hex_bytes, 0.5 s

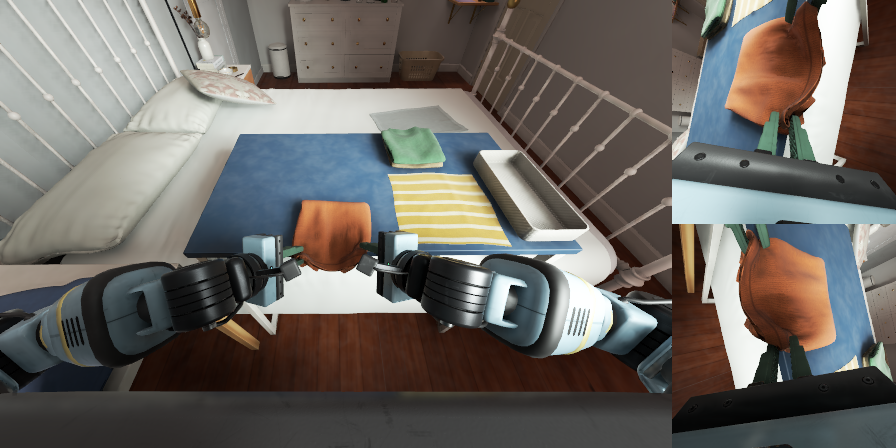R 63 404 245, -41 64 65, 2 -70 71, 17. L -82 407 239, 42 65 64, 0 70 -71, 16. Base. Head 0 52. Camera 1230, 0 78 62, 100 0 0

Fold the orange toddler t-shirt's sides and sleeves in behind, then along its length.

8047E77FB800800800E8E80281B7FC800800800EC5800800800800800
